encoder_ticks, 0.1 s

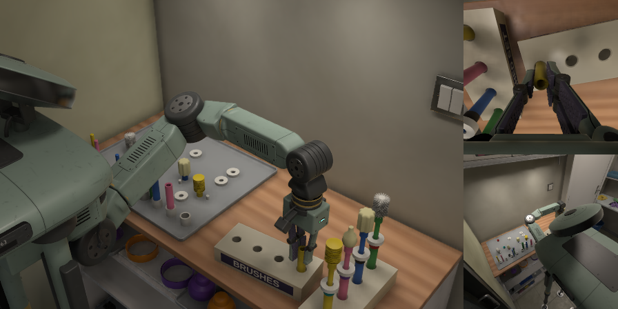R joints -6 111 79 101 67 96 86, 540 -357 90, 0 0 -100, 7 100 0, 17. Torso joints 591. Base. Camera -240 -874 993, 60 56 -57, 67 -74 -2
1980,3315,2951,3202,2809,3136,3023,17,591,0,0,2048

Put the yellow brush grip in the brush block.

1979,3315,2951,3203,2809,3135,3023,35,591,0,0,2048
